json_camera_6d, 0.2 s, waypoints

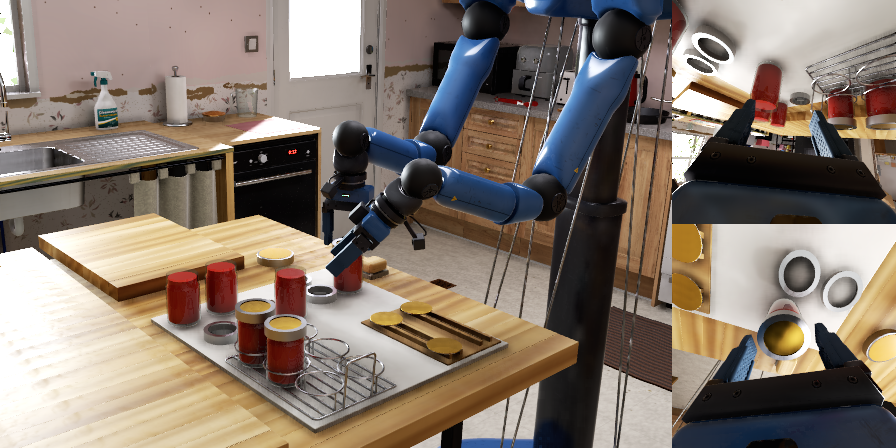R 28 36 1709, -1 95 30, -94 -11 32, 83. L 3 68 1510, -69 67 28, -10 30 -95, 77. Base. Camera 669, 1 -95 -30
{"right": {"position": [0.028, 0.036, 1.709], "rotation": [-0.335, 0.277, -0.900, -0.942, -0.113, 0.316], "gripper": 0.083}, "left": {"position": [0.003, 0.068, 1.510], "rotation": [0.719, 0.681, 0.137, -0.101, 0.297, -0.949], "gripper": 0.077}, "base": [0.000, 0.000, 0.000]}

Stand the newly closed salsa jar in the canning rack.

{"right": {"position": [0.028, 0.028, 1.706], "rotation": [-0.024, 0.299, -0.954, -1.000, -0.020, 0.019], "gripper": 0.083}, "left": {"position": [0.031, 0.070, 1.529], "rotation": [0.703, 0.704, 0.100, -0.159, 0.293, -0.943], "gripper": 0.077}, "base": [0.000, 0.000, 0.000]}
